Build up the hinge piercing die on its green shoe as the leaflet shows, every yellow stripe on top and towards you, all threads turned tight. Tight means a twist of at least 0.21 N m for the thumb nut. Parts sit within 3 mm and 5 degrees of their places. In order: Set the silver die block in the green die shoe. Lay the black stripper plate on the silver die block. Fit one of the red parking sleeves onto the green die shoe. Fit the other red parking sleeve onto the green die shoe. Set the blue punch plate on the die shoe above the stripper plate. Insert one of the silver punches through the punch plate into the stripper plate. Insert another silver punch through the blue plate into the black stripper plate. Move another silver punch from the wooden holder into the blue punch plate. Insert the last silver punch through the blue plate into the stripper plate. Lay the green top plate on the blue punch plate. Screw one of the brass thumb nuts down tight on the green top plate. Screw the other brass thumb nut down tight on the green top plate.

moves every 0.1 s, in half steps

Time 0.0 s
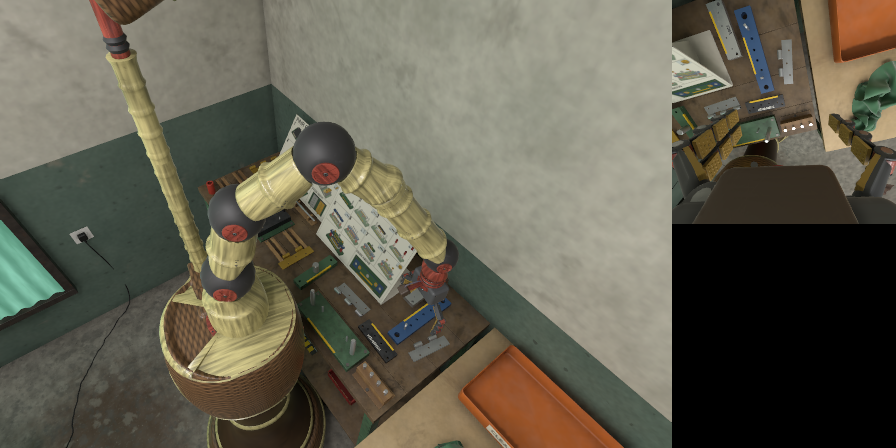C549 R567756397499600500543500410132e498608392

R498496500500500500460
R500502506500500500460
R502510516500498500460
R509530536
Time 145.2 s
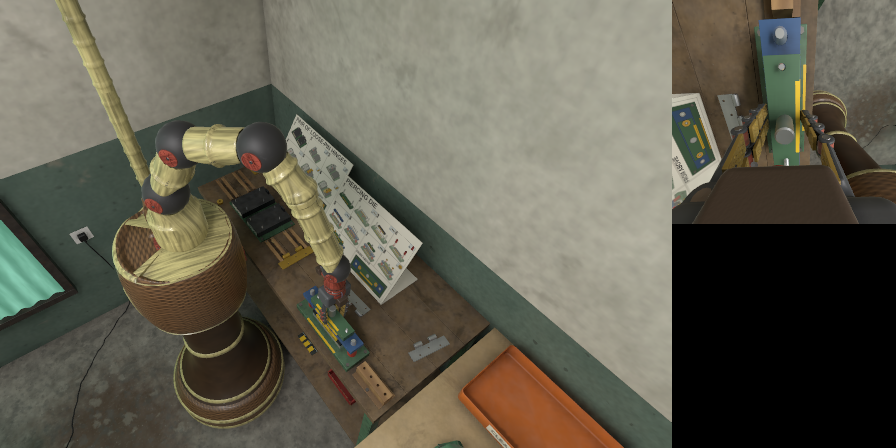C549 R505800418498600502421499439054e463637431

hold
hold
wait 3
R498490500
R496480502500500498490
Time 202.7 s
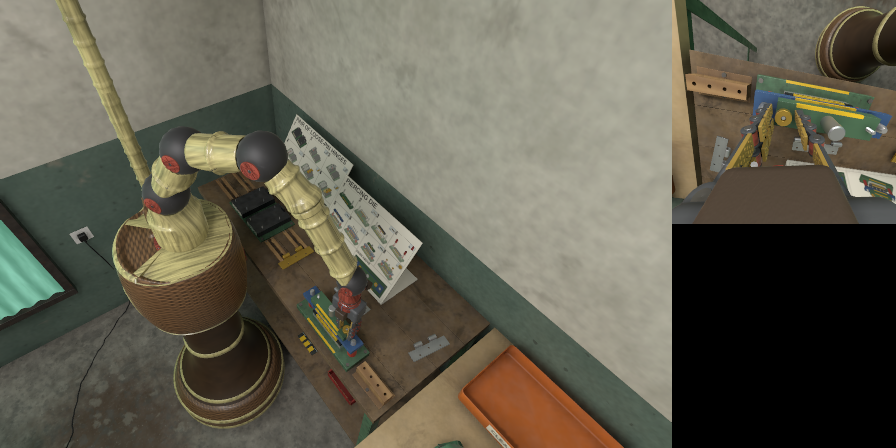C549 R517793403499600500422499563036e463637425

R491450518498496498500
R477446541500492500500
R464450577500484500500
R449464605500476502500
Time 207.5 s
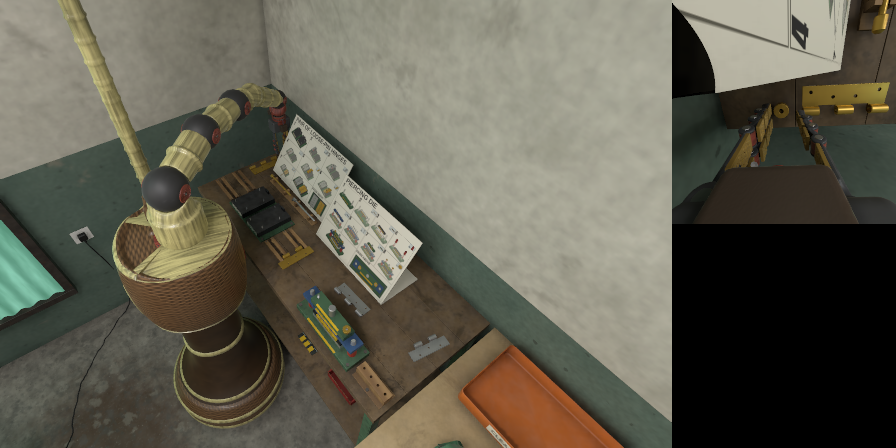C549 R439820654500600499421499438040e415700564

hold
hold
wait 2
R500494492
R500494490
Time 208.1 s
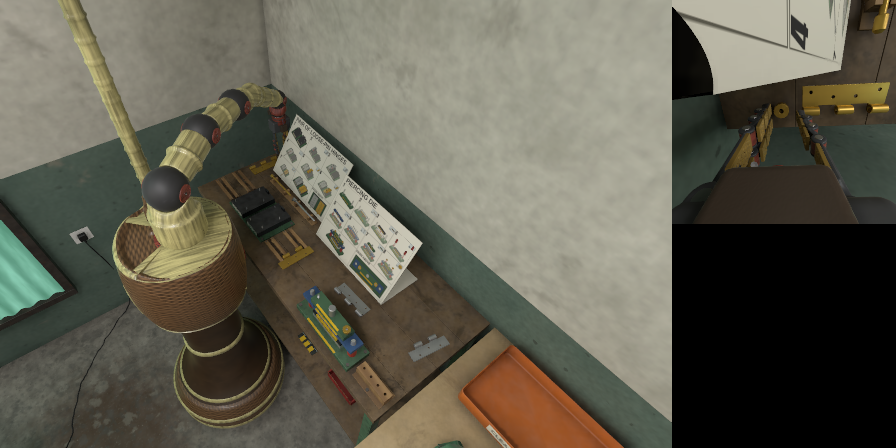C549 R439820654500600499421499438040e415699564

R500494490
R500494492
hold
hold
hold
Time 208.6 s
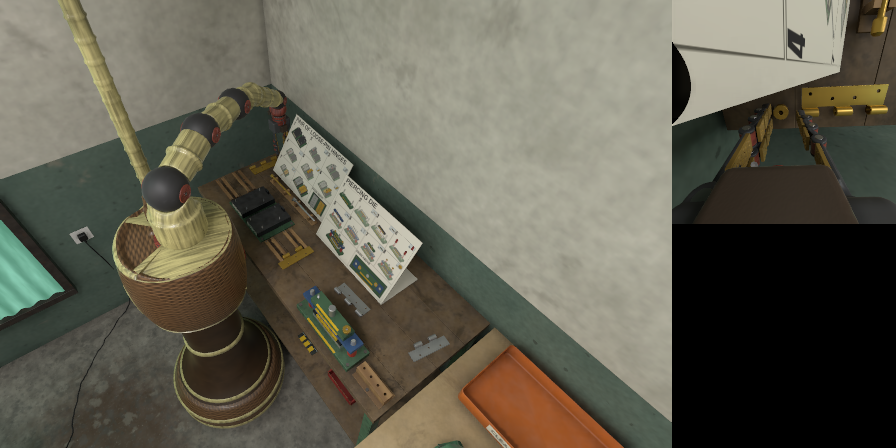C549 R440820653500600499421499438040e415698563

R502500496502502500500
R506506498
R508516498
R506522498
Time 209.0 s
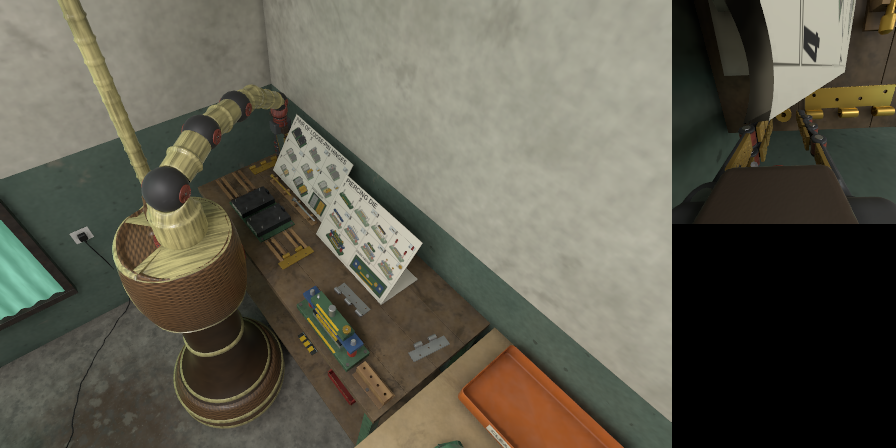C549 R441822653500600500421500439040e415701563

R502522496
R498514496
hold
hold
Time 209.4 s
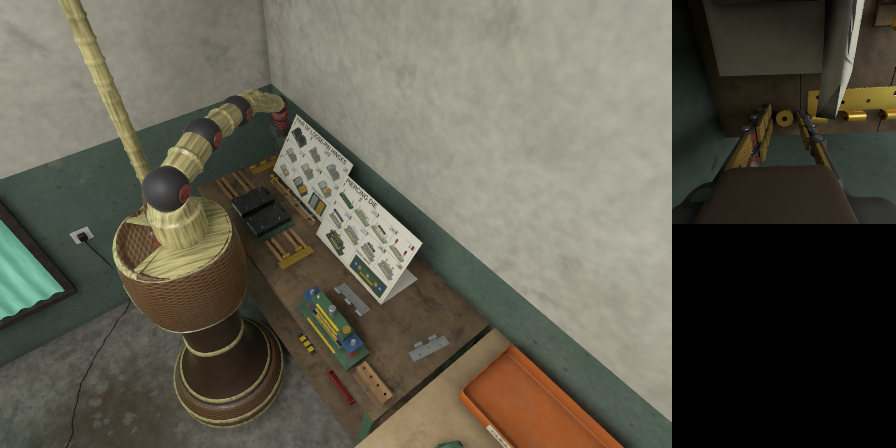C549 R441826654499600500421500439040e415706563

hold
R500496494500500498460
R500496494
hold
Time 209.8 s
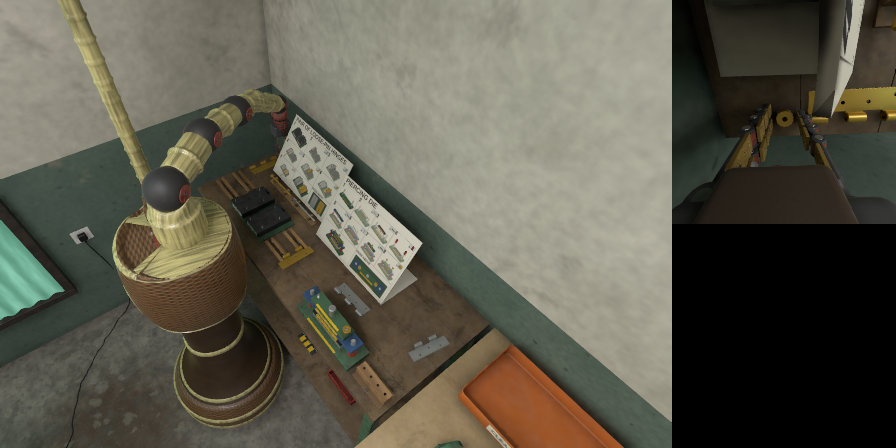C549 R441826653500600500421500439040e415706564

R498494494
hold
hold
hold
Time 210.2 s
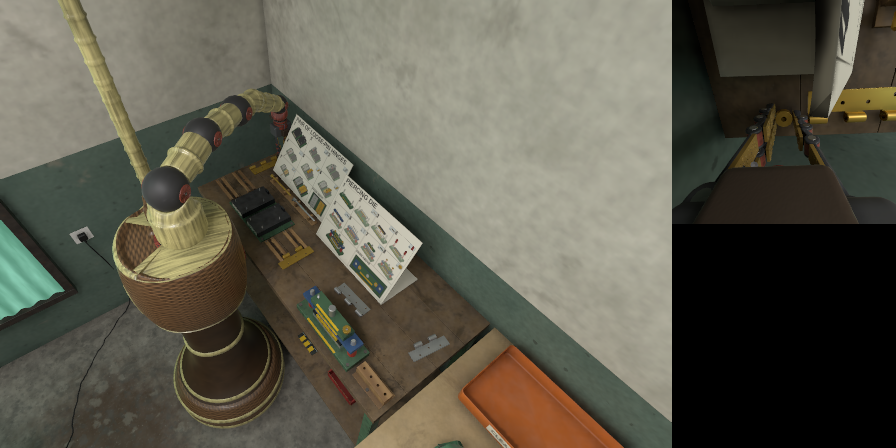C549 R441826653500600500421500439026e415705564

hold
hold
hold
R498480494
R498462492502498500500
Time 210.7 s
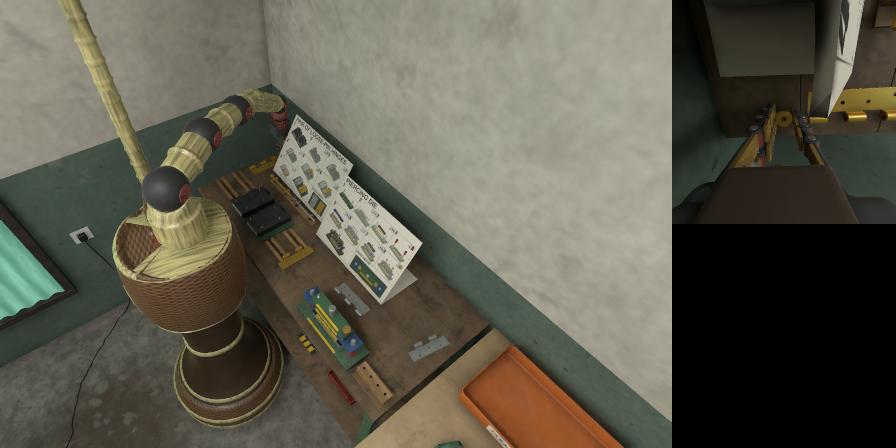C549 R441826653500600500421500439026e415705564

R490434484502488500500
R481418469500476500500
R471412449498458500500
R462422429498442500500
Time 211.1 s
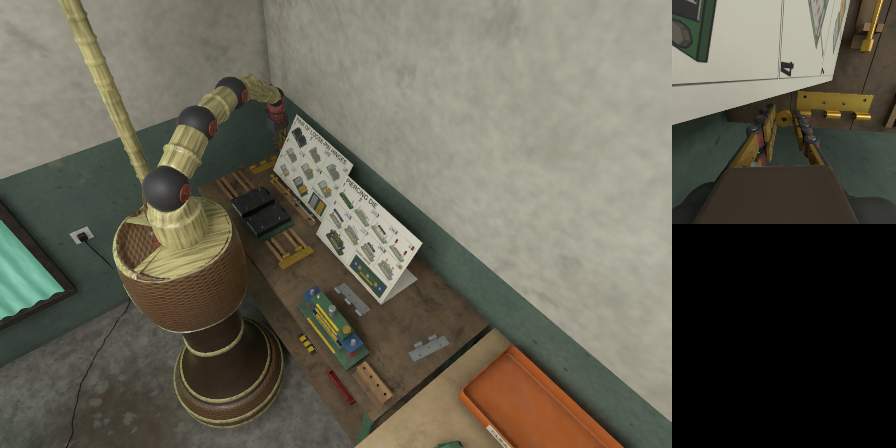C549 R438812649501600501431501427026e414684561

R459434411498430500500
R463438395498422500500
R474444377498418498500
R490452362496418498500
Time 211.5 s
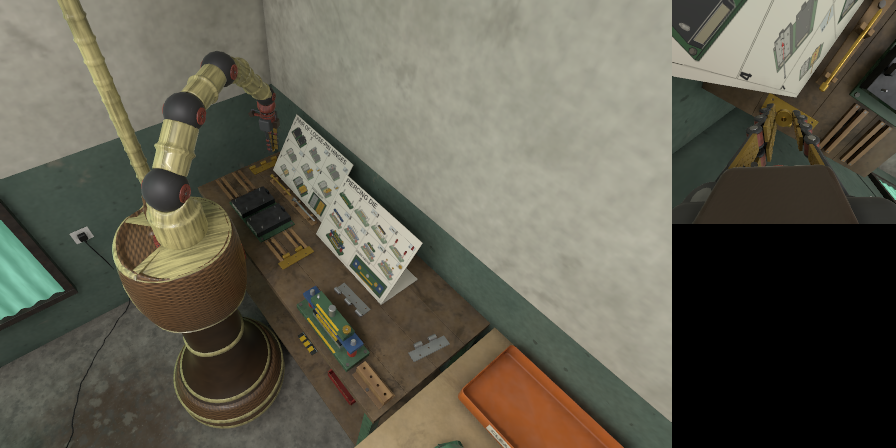C549 R431800629501600502476502403026e410658552

R508462356496424500500
R522470355496432500500
R532476357496438500500
R536480357498442498500
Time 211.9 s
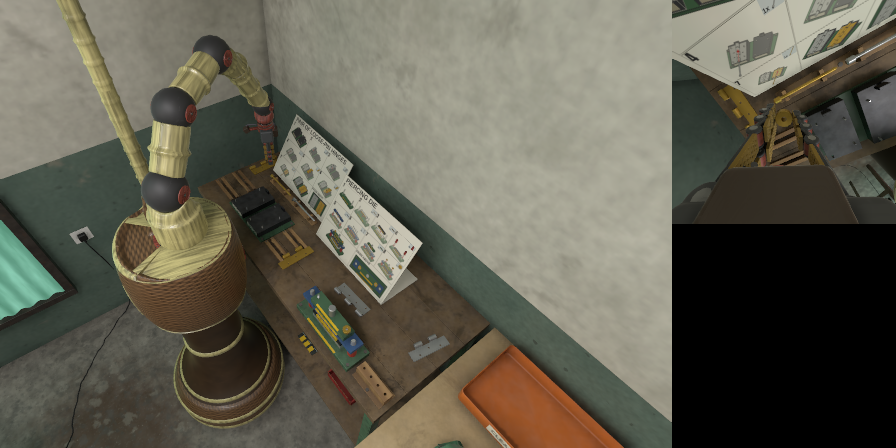C549 R434794601500600502524502403026e413640538

R540482357498446498500
R542484357498448498500
R546484359496448498500
R548486359496450498500
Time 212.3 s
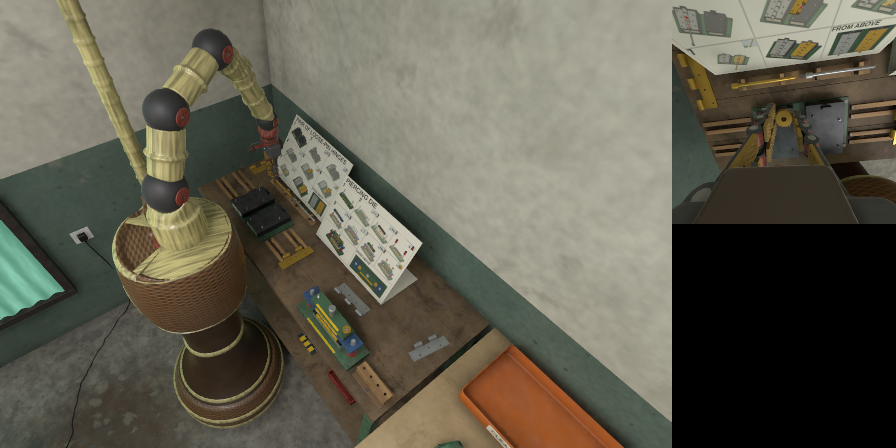C549 R442791573500600502557502418026e418630524

R550488359496450498500
R550488361498452498500
R550488361498452498500
R550488359498452498500
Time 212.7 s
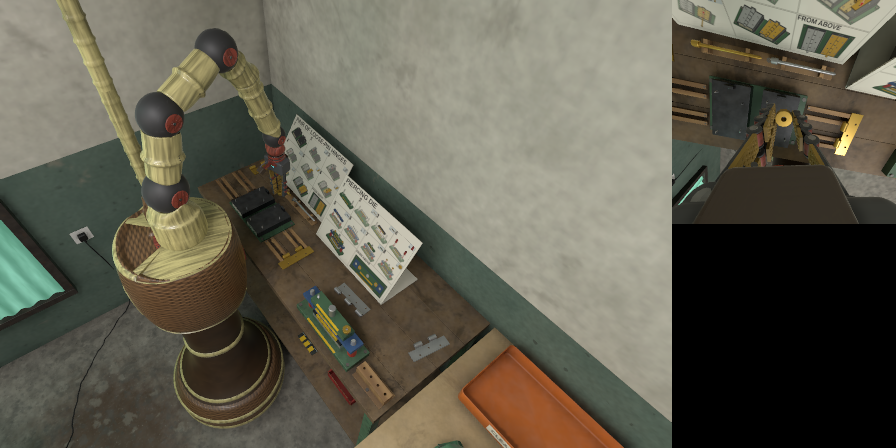C549 R452788546500600502581502441026e425624509

R550488359498454498500
R552490358496454498500
R552490360496454498500
R554490360496454498500
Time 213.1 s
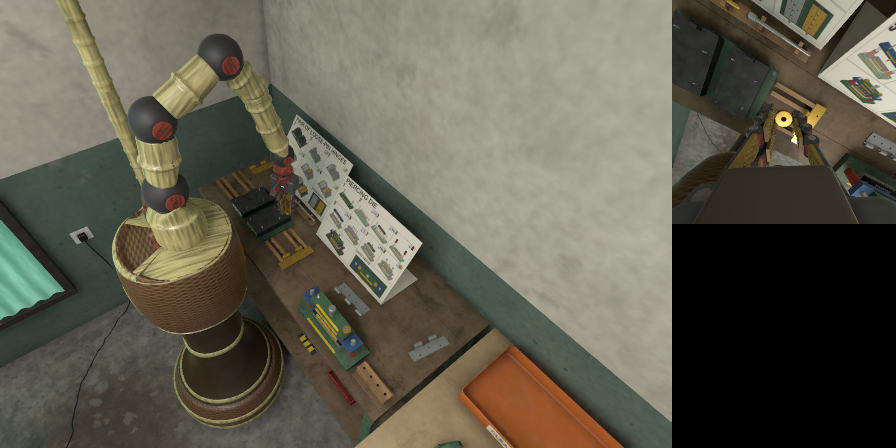C549 R461787519499600502595502470026e432620493

R552490358498454498500
R552490358498454498500
R552490358496456498500
R552490358496456498500
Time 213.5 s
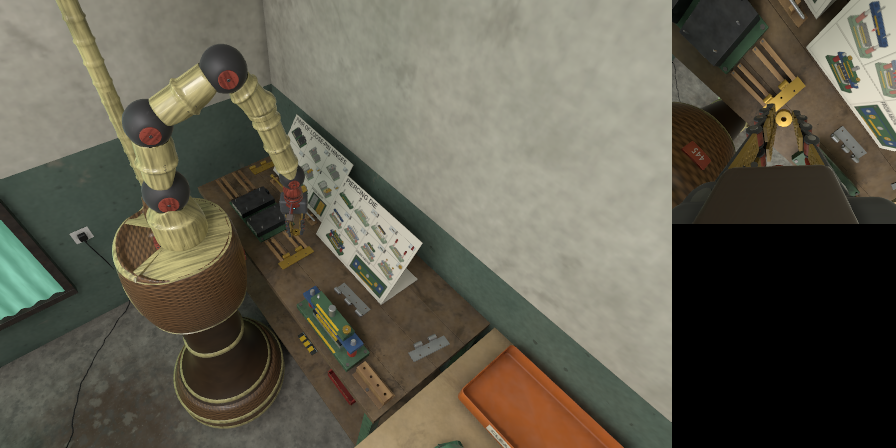C549 R471785491499600503600501501026e437618476

R552490358496456498500
R554490358496456498500
R552492358496456498500
R552496358496456498500
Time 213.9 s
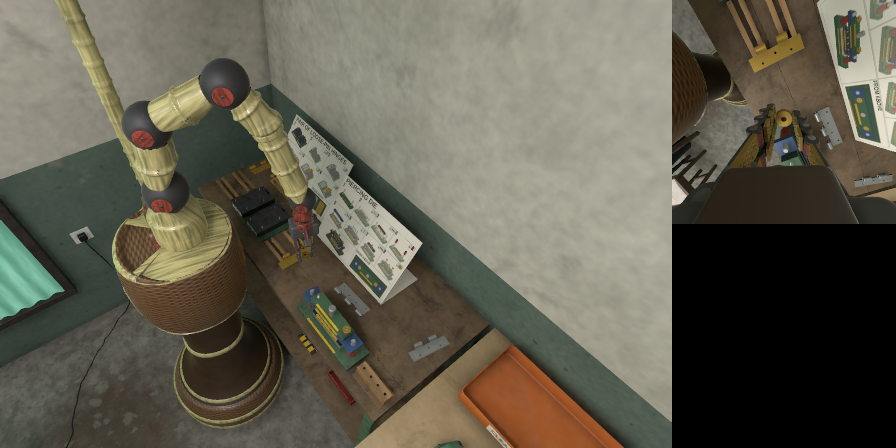C549 R481784464499600503595500531026e441618460

R550496365496458498500
R547500377496462498500
R537506397496468498500
R528516419496476500500
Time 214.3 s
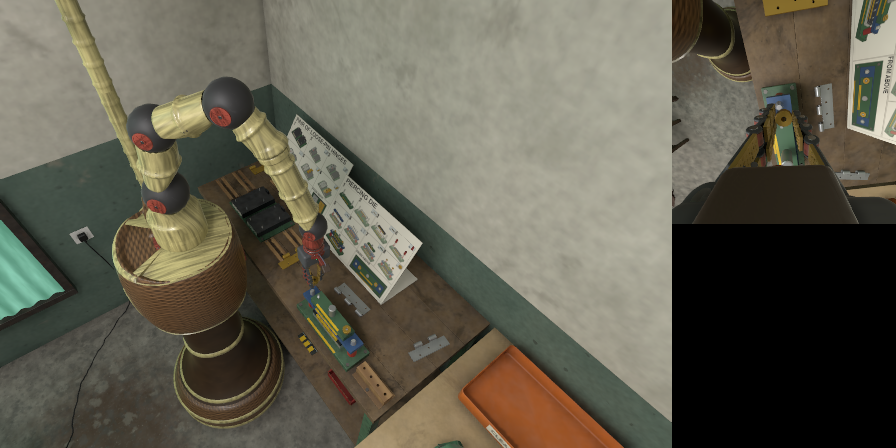C549 R489784442499600503585499553026e445621446

R519524447496484500500
R509526474
R502522492498496498500
R498514500
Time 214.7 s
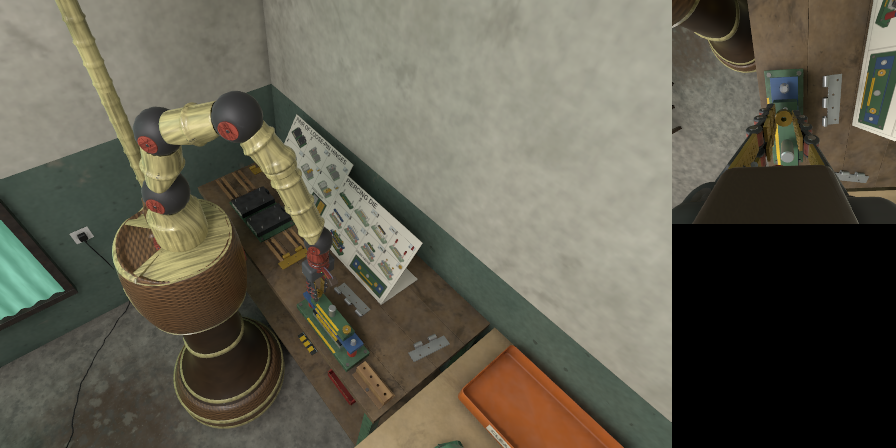C549 R493790433499600501579500561026e449625442

R498506500
R498500500
hold
hold
hold
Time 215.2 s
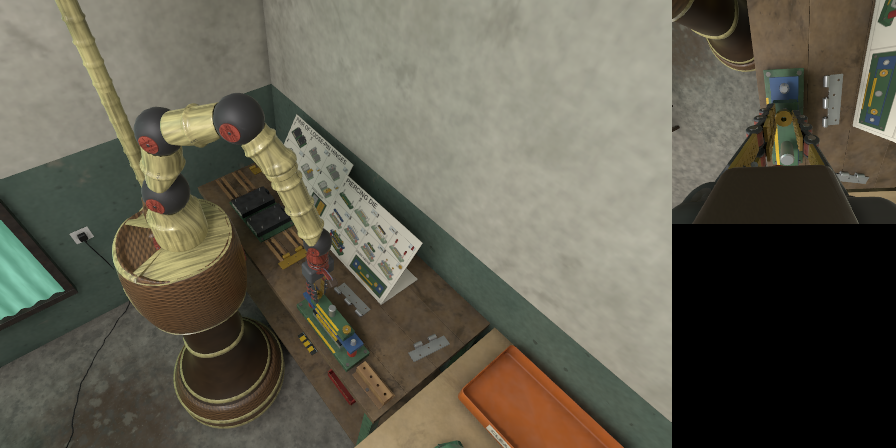C549 R493791433499600501579500561026e450626442

hold
R496498504
R496498506
R496498506
hold
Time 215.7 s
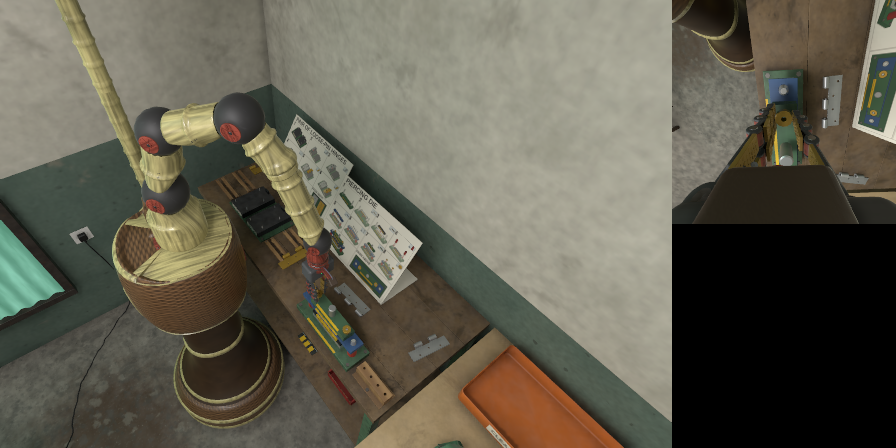C549 R493791433499600501579500561026e450626442

hold
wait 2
R496500502
R496504502
R496506502
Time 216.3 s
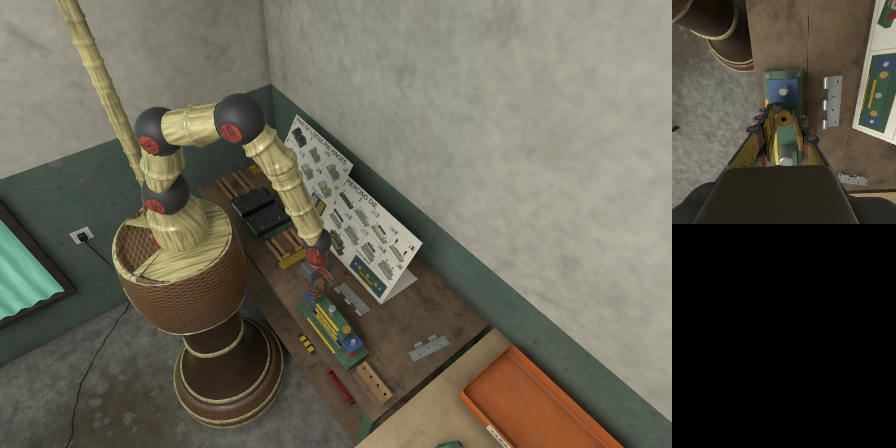C549 R493792434499600501579500561026e451627442

R498506500
R498504500
R498502500
R496500500
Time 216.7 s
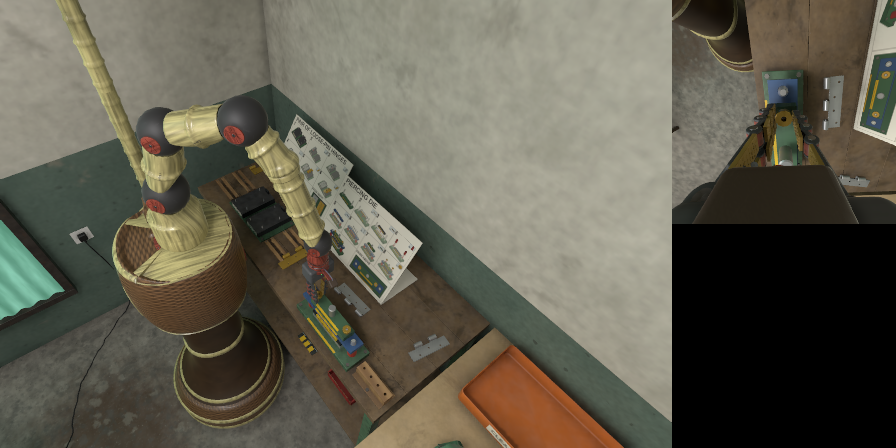C549 R493793434499600501579500561026e452628442

hold
hold
R496500500500522500500
R496500500500548500500
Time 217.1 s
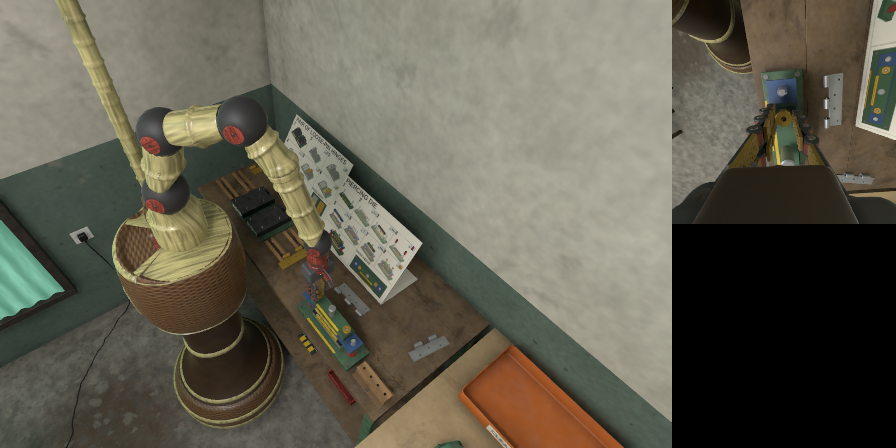C549 R493793434499600501584500554026e452628442

R496500500500582500500
R496500500500604502500
R496500500500616502500
R496500500500620502500
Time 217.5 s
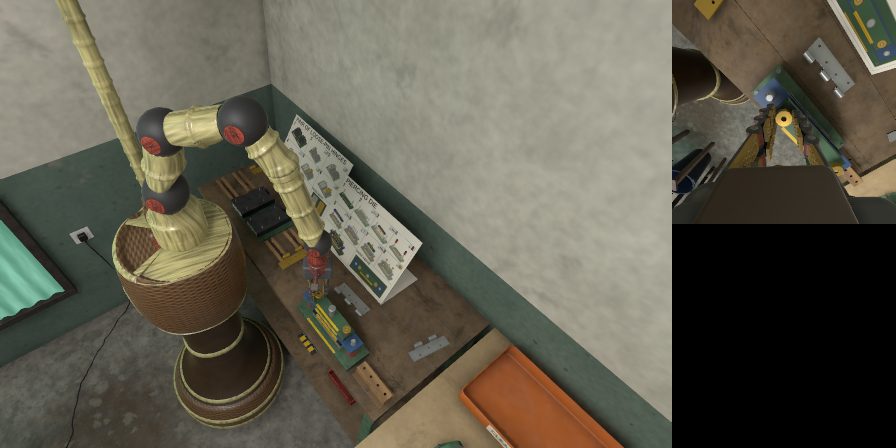C549 R493793434499600501599501487026e452628442

R494500500500620502500
R494500500500620502500
R494500500500620502500
R494500500500620502500
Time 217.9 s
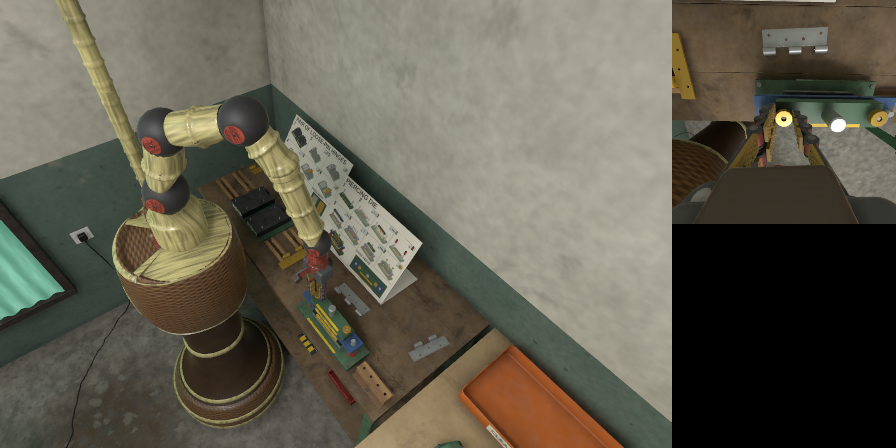C549 R493793434500600501558501418026e452628442

R494500500500620502500
R494500502502620502500
R494500502502620502500
R494500502502620502500
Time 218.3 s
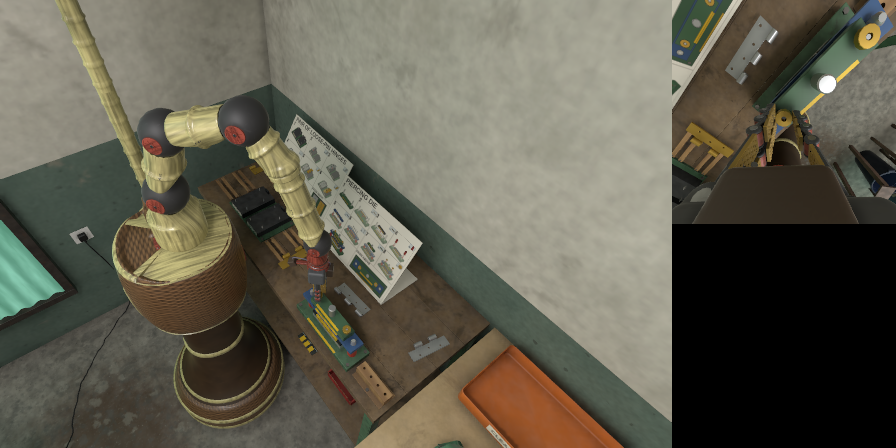C549 R493793433500600501490501401026e452628442

R494500502502620502500
R494500502502620502500
R494500504500620502500
R494500504500620502500
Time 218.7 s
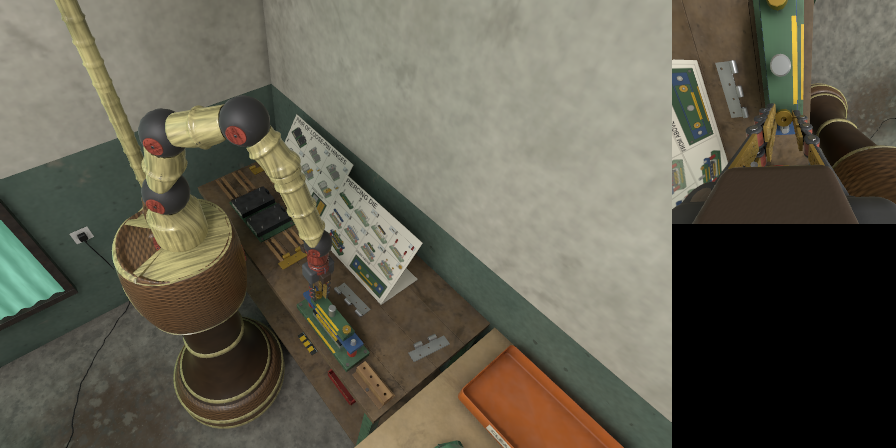C549 R493793433499600500415499448026e453628442

R494500504500618500500
R494500504502620500500
R494500504502620502500
R496500504502620502500
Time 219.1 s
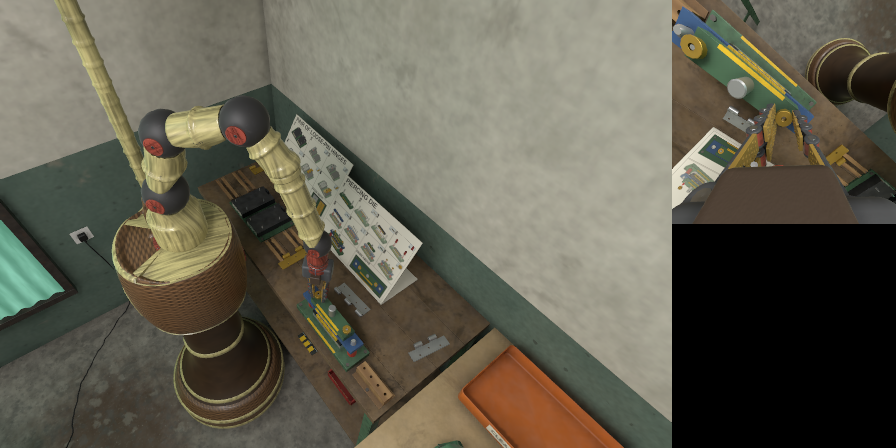C549 R493793433499600501404499527026e453628442

R496498504500620502500
R496498504500620502500
R496498504500620502500
R496498502500616500500
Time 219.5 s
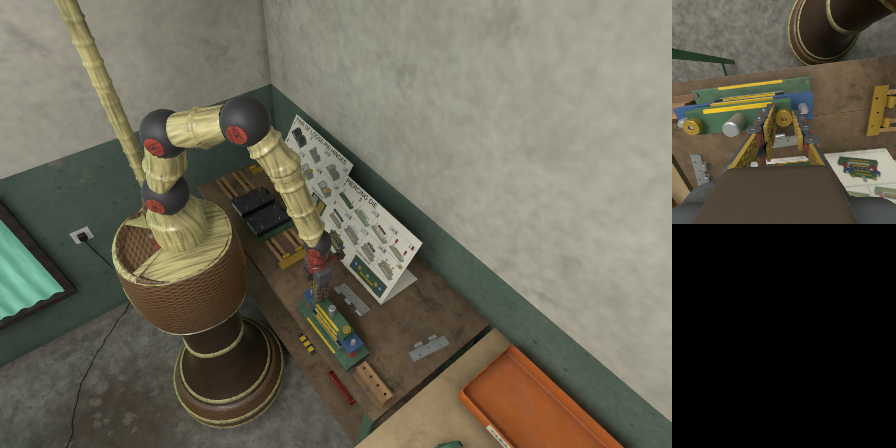C549 R493793433499600500454499589026e453627442

R498498502500596500500
R498500502502572500510
R498500502502540500508
hold
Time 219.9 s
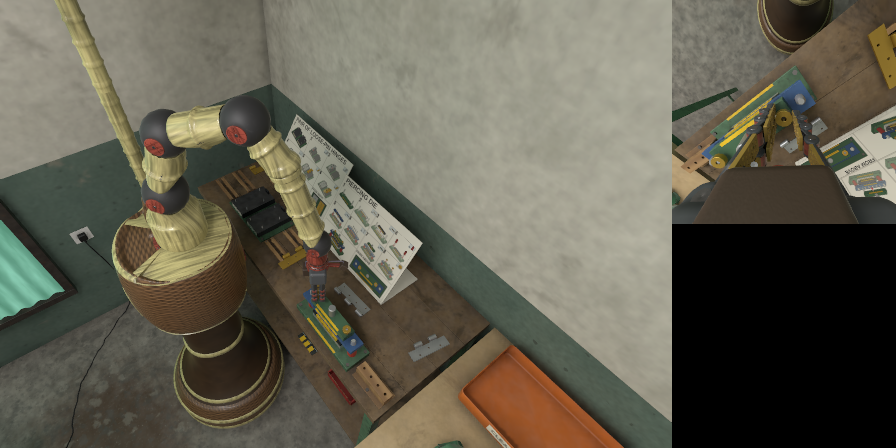C549 R493794434499600501495499600027e454627441

hold
R496496500500500500500
R496496500
hold
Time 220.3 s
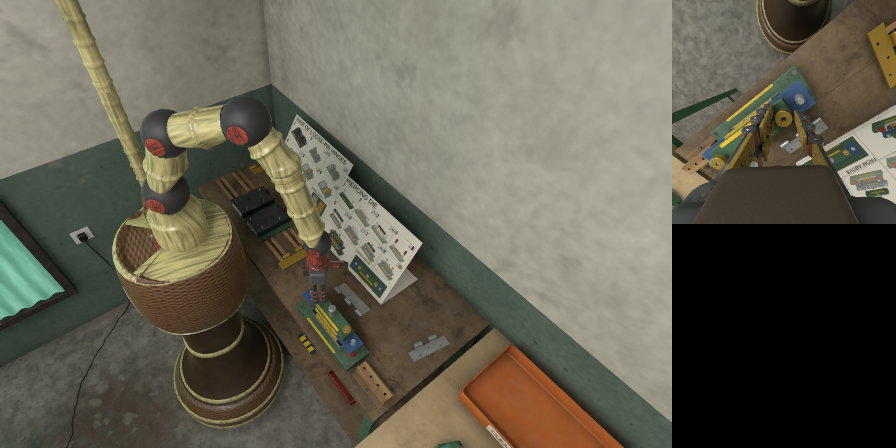C549 R493794434499600501495499600034e454627441

hold
R498496502500478500500
R498496502500452500500
R498496500500420500500
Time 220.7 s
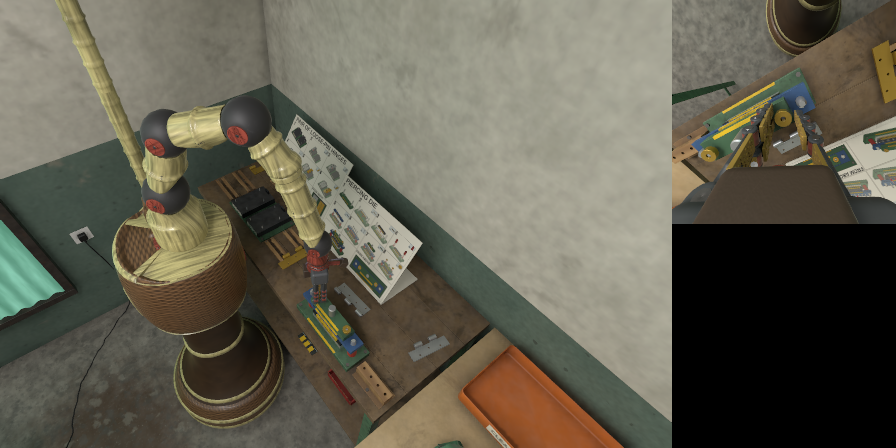C549 R493794434499600501474499597034e454628442

R496496500500398498500
R496496500500386498500
R496496500500384498500
R498498500500382500500
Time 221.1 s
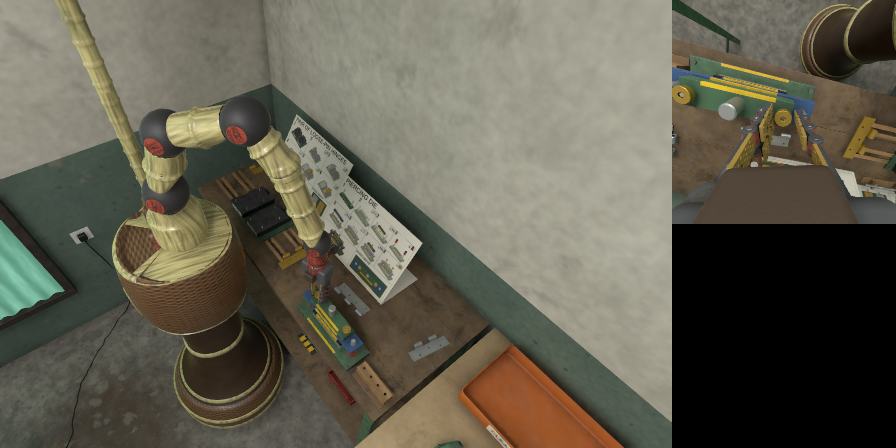C549 R493794434499600501419499559034e453628442

R498498500500382500500
R498498502500382500500
R498496502500384498500
R496496500502384498500
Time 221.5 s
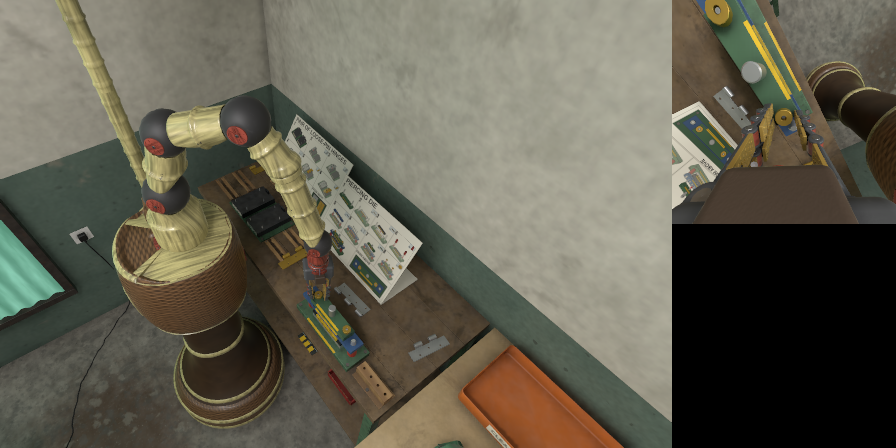C549 R493794434499600501402499482034e453628442

R496496500502382498500
R498496500500382498500
R498496500500382498500
R498496502500384500500
